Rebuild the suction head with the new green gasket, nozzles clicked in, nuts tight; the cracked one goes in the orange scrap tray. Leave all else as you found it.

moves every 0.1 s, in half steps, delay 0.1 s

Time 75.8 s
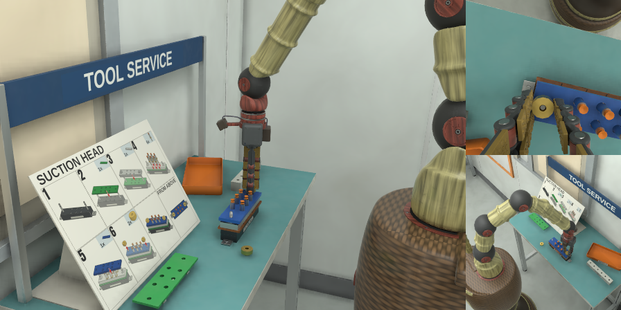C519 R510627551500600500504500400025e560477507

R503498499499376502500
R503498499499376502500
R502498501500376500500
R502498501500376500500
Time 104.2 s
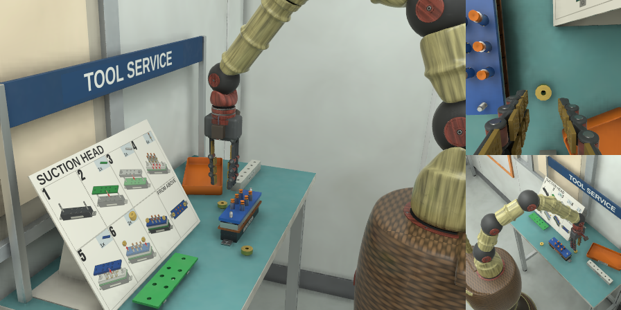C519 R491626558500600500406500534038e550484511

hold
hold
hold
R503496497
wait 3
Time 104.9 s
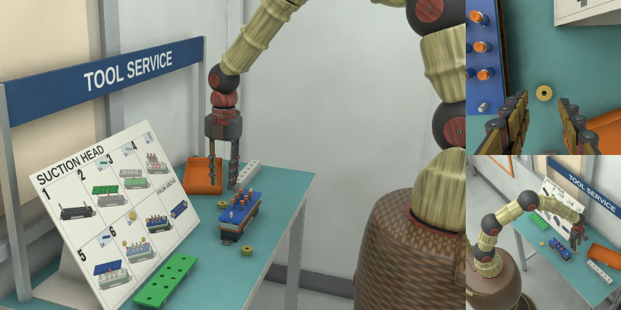C519 R491626558500600500406500534038e550484511

R507478492500500500530
R513458481
R523454463
R534466444
R544482426
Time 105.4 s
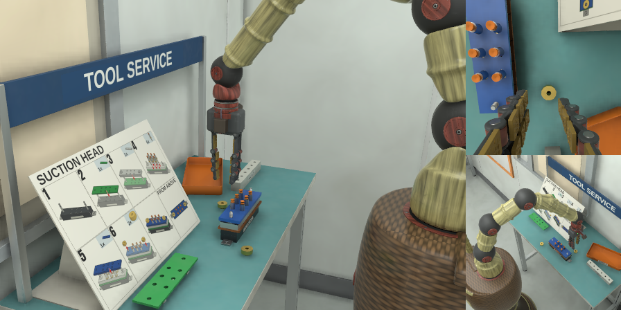C519 R494620555500600500406500534040e554479507

R547496417
R544510426
R532522448
R517534474
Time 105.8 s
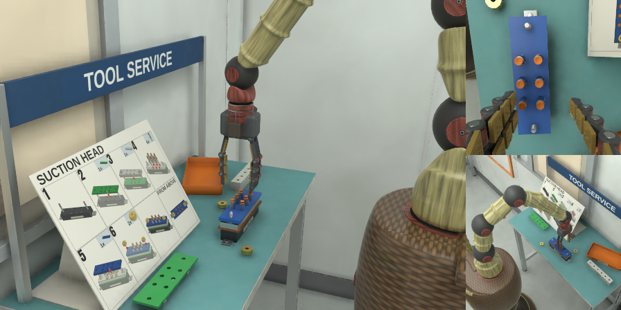C519 R503619539500600501406500534068e560473498

R508546490
R503540499
R502526501
R504510499
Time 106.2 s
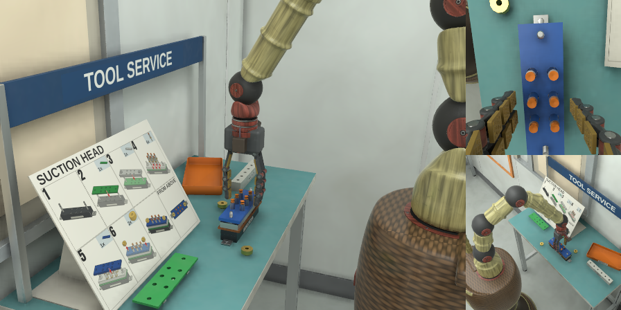C519 R504628536501600500406501534068e557476499

hold
hold
hold
hold
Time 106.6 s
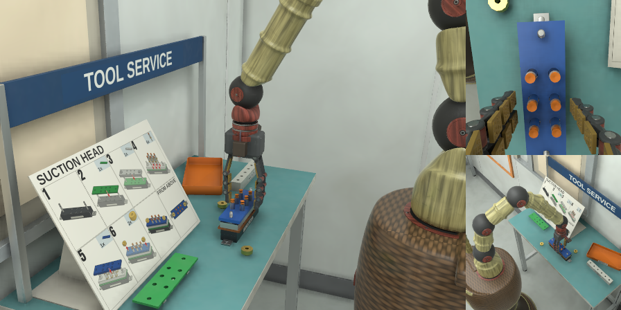C519 R505630536500600500406501534068e557477500

hold
hold
R501498503
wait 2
R503496499
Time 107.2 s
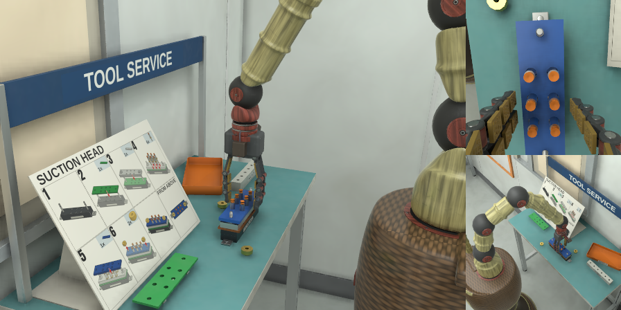C519 R505630536500600500406501534068e557477500

hold
R503496499500500500478
hold
hold
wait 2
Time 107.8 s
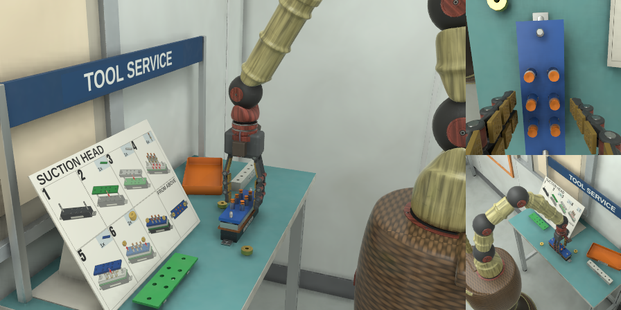C519 R505630536501600500406501534068e557477500

hold
hold
hold
hold
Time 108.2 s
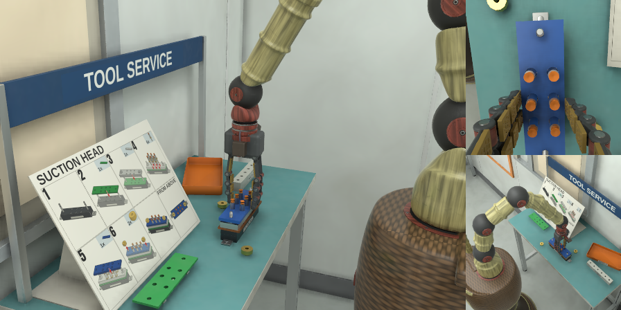C519 R505630536501600500406501534054e557477500

R502498501500500500492
R502490501
R502478501
R500460500
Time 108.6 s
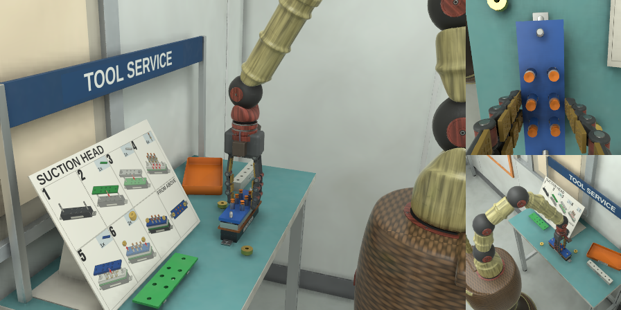C519 R505629536501600500406501534053e557477500

R503446499
R508442513
R518450540
R532468574
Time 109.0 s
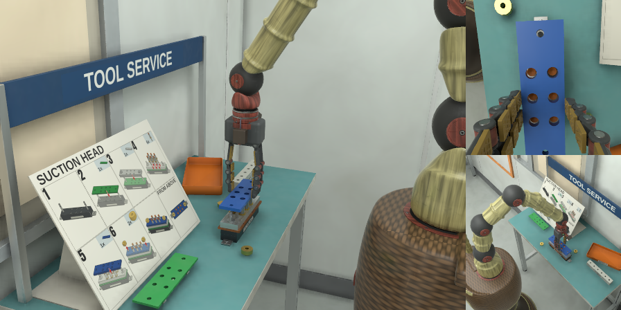C519 R505620537500600500406500534053e561472497

R547488605
R554500626
R559508632
R558520627
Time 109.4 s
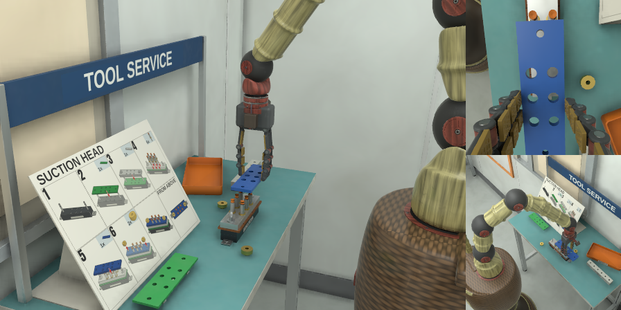C519 R513617556500600499406501534053e566473506

R555538618
R548562603
R539584585
R528586560
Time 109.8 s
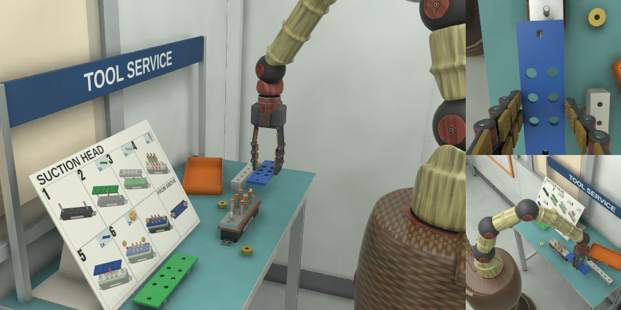C519 R524625582500600499406501534053e567482522

R516568533504500501500
R508544513
R504530499
R501516498
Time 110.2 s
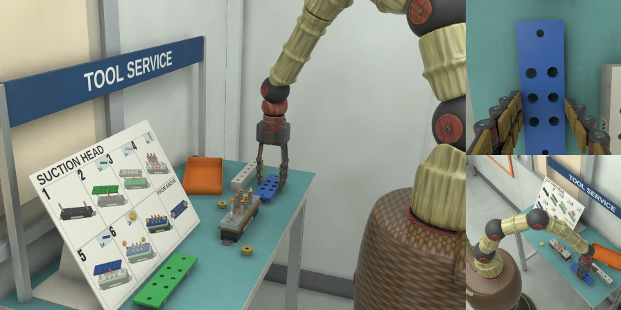C519 R528641591500600499406500534053e565492532

hold
hold
hold
R501500498500500500510
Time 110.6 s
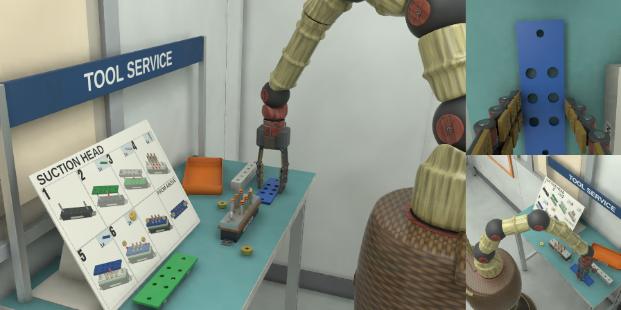C519 R528643591500600500406500534053e564494533

hold
hold
hold
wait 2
R501492496
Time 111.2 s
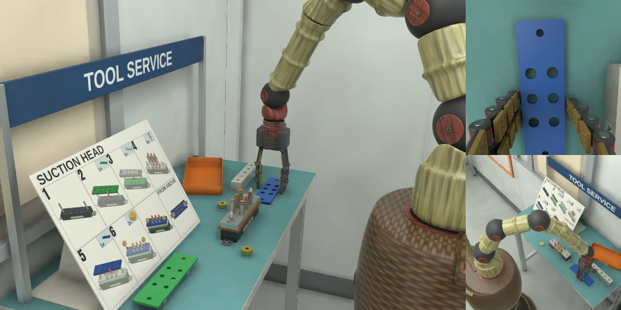C519 R528643591500600500406501534063e564494534

R501480496
R501468496
R501474498
R501488496
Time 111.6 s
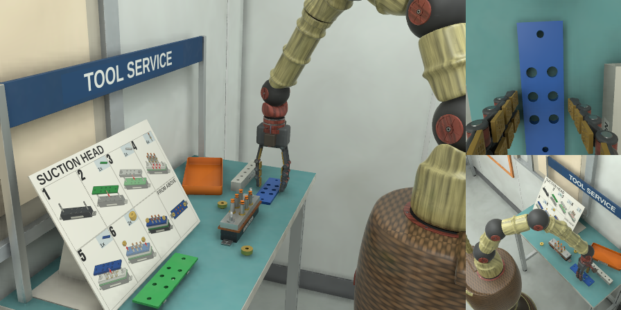C519 R528640591500600500406500534063e565492532

hold
hold
R501496498
hold
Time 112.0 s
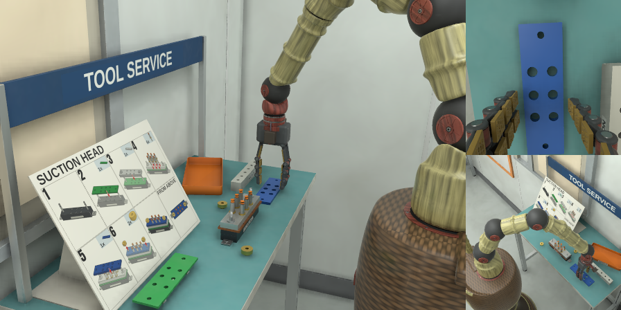C519 R528639591500600500406500534063e565492532

R501494496
hold
hold
hold
R491480478500518500460
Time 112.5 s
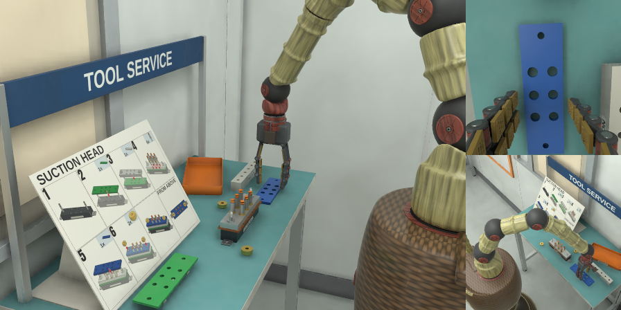C519 R528639591500600500406500534063e565491532

R478460452500538500460
R461440421502568501460
R452434399500592500500
R446434391500604500500
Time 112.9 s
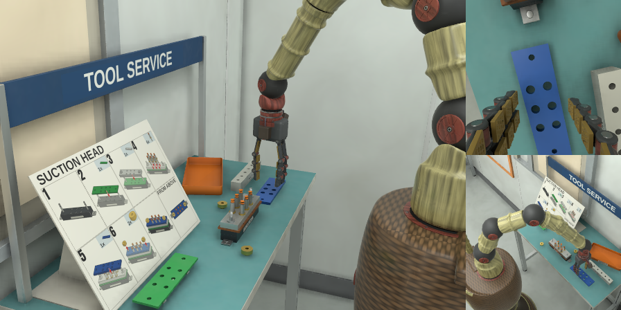C519 R524633583500600500418500558063e565485525

R445440393498606499460
R445452393498606499465
R445460388498604499500
R449478396497590501500
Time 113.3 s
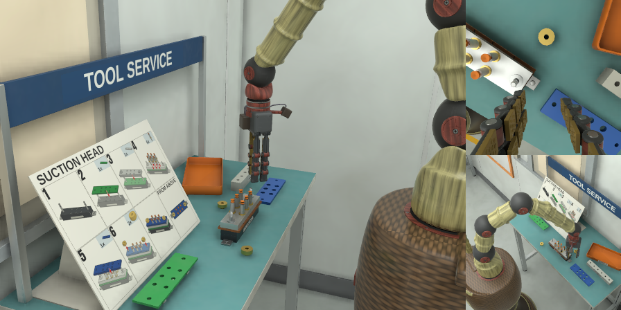C519 R512621560500600501480499598040e564475509

R459500414497572501500
R474524445497546501500
R489534477497522501500
R499534496
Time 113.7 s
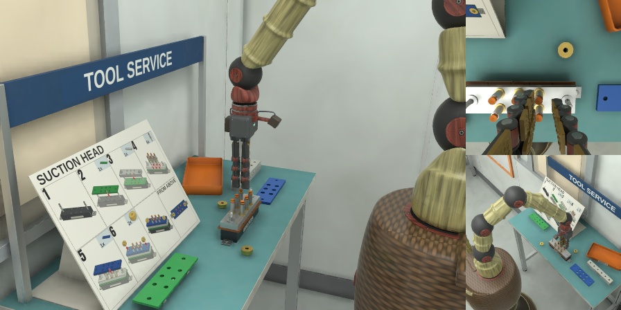C519 R504620542500600501532499595021e560474500

R504528501
R502516501
hold
R503498499
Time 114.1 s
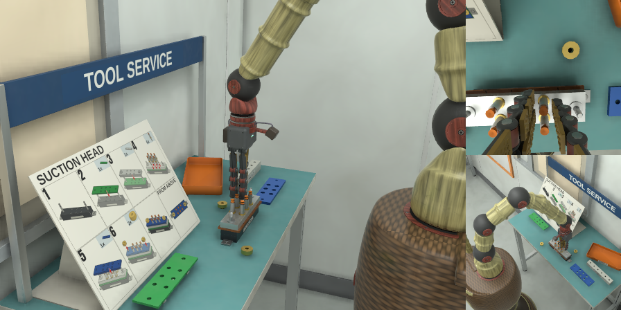C519 R503627542500600500534500594021e557477502

hold
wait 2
R502498501
R501498503
hold
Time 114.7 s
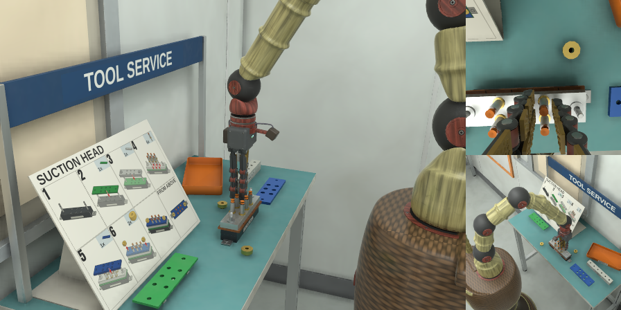C519 R503627542500600500534500594021e557477502

R502498501
hold
hold
R503496499500500500485
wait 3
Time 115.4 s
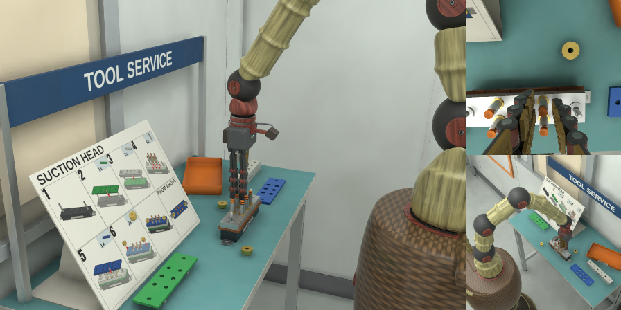C519 R503627542500600500534500594021e557477502

hold
hold
hold
hold
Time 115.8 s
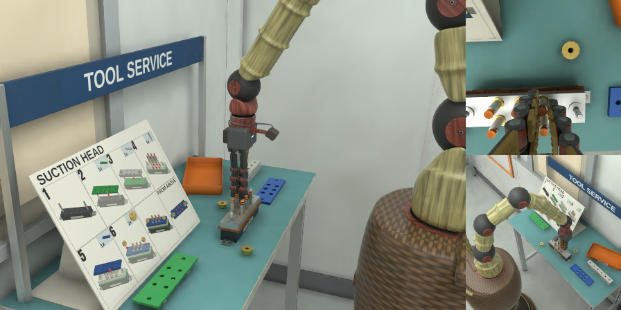C519 R503627542500600500534500594009e557477502

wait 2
R502488501
R502474501
R502456501
R503444499
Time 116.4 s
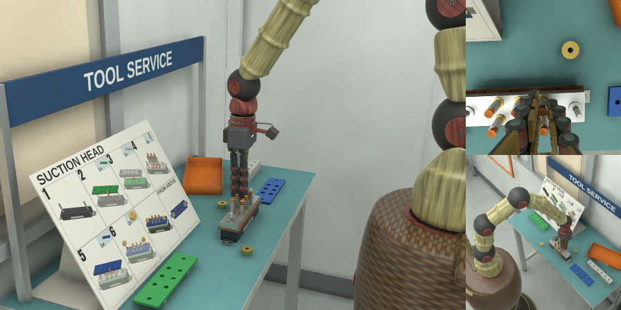C519 R503626542500600500534500594009e558476502

R504444512
R507458536
R510472571
R516490603
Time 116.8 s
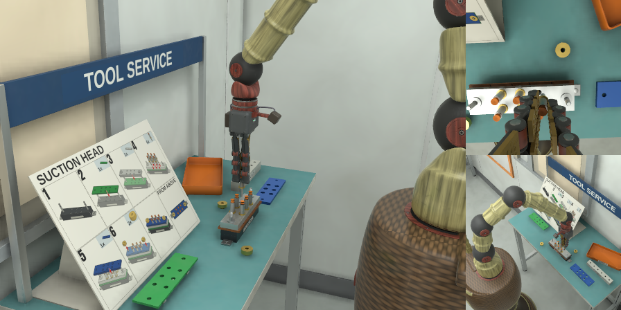C519 R504616545500600500534500594009e562472500

R522504622
R523508630
R524508628
R524508628
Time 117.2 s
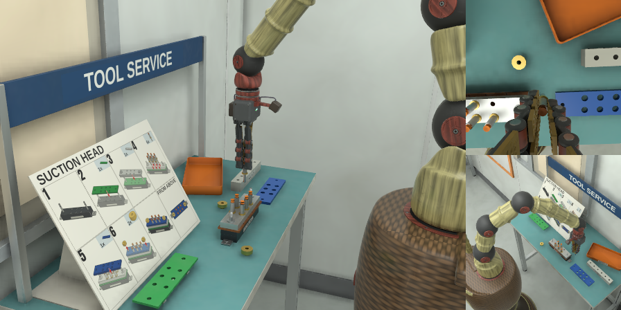C519 R507616569500600499534501594009e562477513

R522508628
R522510628
R522510628
R522510628
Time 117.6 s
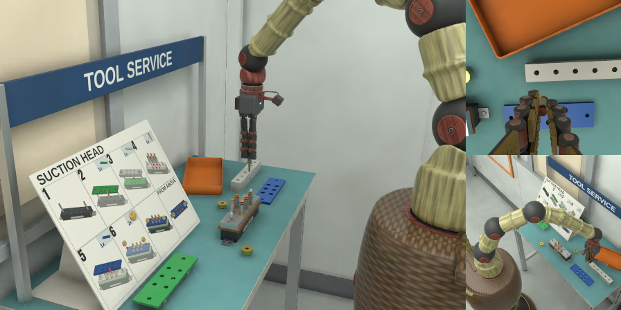C519 R512618596500600499534501594009e562487528

R522508623
R520508616
R515506598
R512506570
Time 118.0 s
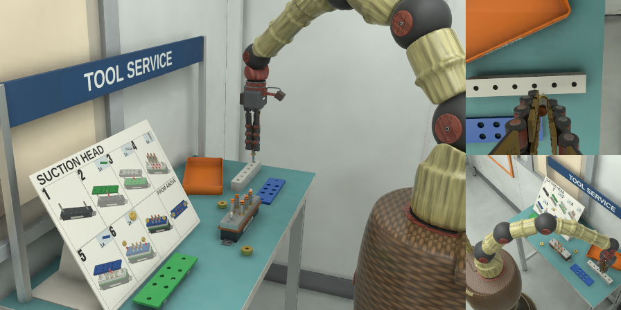C519 R516621622500600499534501594009e562500543

R508502539
R502498513
hold
hold
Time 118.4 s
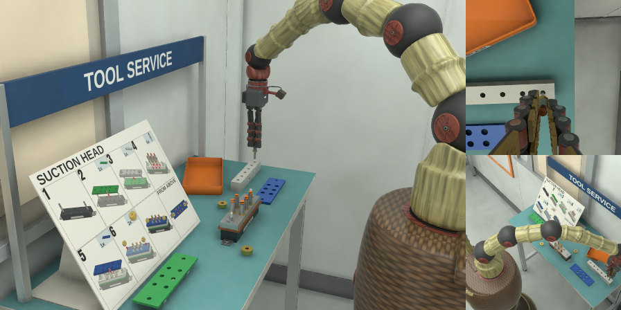C519 R517622633500600499534501594009e562507549

hold
hold
hold
hold
R500494494
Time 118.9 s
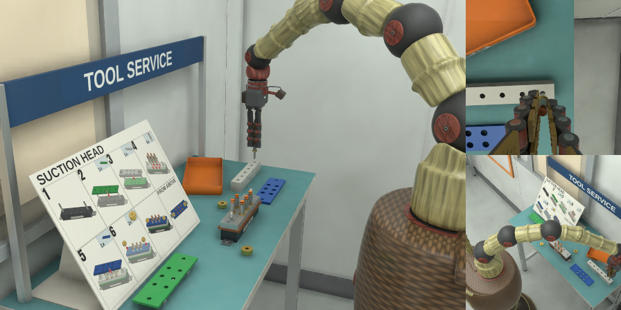C519 R517622633500600500534500594009e562507549

hold
hold
hold
R501498498
R503502499
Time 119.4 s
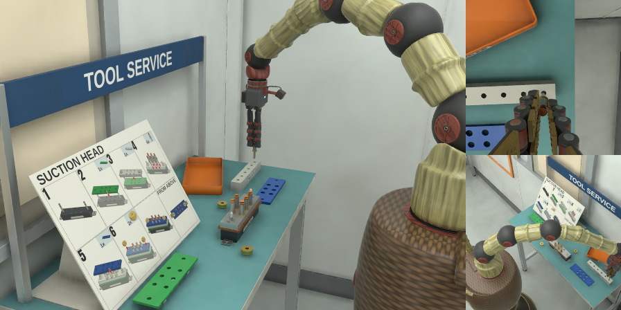C519 R517622632500600500534500594009e562507549

R503504497
R503506497
R501506496
R501508496
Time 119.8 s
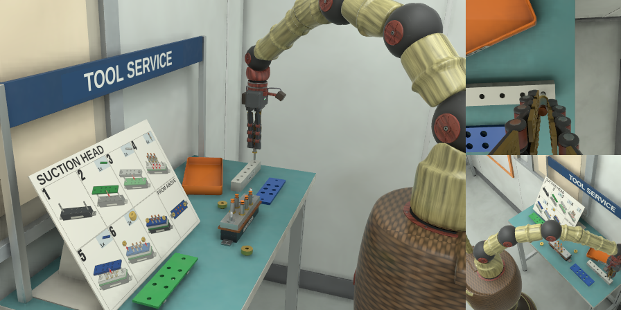C519 R517624632500600500534500594009e562507549

R501506496
R501506496
R503506497
R503506497
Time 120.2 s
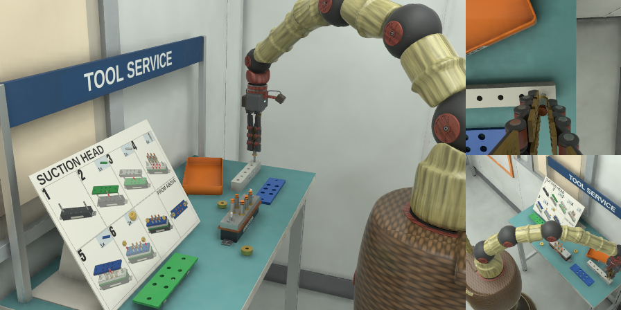C519 R517626632500600500534500594009e562508550

R501506498
R501506498
R501506496
R501506496
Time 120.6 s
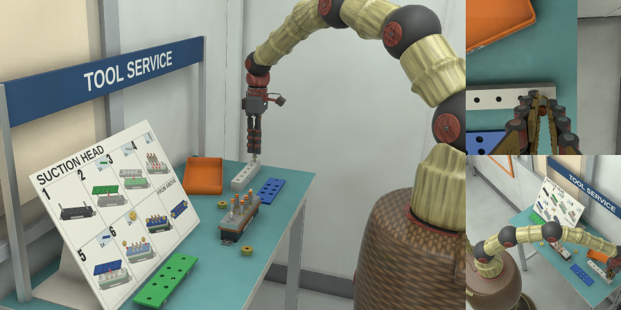C519 R517628632500600500534500594009e562510550

R501506496
R501506498
R501506498
R501506498
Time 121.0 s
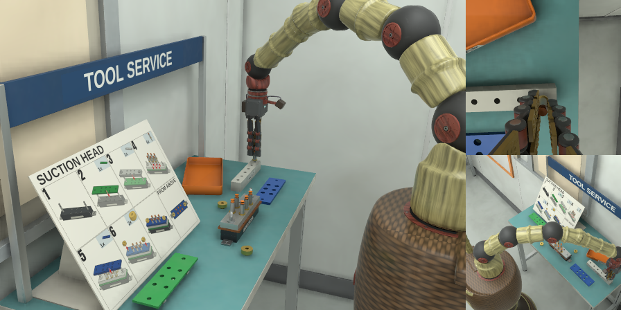C519 R517630632500600500534500594009e562511551

R501504496
hold
hold
hold
